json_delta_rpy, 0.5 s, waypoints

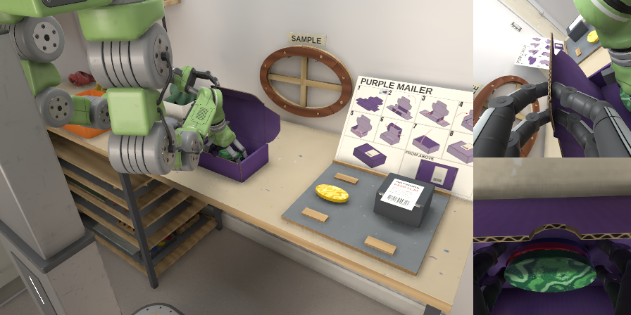R 517 1 22, 26 1 -97, -1 100 0, 109, tips 18 -62 147, 18 62 147, -18 62 147, -18 -62 147. L 577 83 249, 34 -90 -27, -63 -1 -78, 0, tips 19 4 146, 18 -8 146, -18 -4 146, -18 8 146. Base. Camera -288 -741 682, 65 57 -51, 63 -78 -7

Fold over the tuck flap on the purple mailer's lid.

{"right": {"position": {"x": -1.6, "y": -0.6, "z": -10.7}, "rotation": {"roll": -0.2, "pitch": 0.2, "yaw": -0.1}, "grip": 0.84, "thumb": {"thumb_x": 0.3, "thumb_y": 2.7, "thumb_z": 0.7}, "index": {"index_x": 0.0, "index_y": -0.1, "index_z": 1.0}, "middle": {"middle_x": 0.0, "middle_y": 0.4, "middle_z": -0.1}, "ring": {"ring_x": 0.0, "ring_y": -0.4, "ring_z": -0.1}}, "left": {"position": {"x": -9.9, "y": 1.4, "z": -23.5}, "rotation": {"roll": 0.8, "pitch": -39.5, "yaw": -0.5}, "thumb": {"thumb_x": -0.4, "thumb_y": -25.3, "thumb_z": -16.2}, "index": {"index_x": 0.0, "index_y": 37.6, "index_z": -25.9}, "middle": {"middle_x": 0.0, "middle_y": 33.1, "middle_z": -23.1}, "ring": {"ring_x": 0.0, "ring_y": -35.3, "ring_z": -24.2}}, "base": {"forward": -0.1, "left": 0.0, "turn_left": 0.0}}
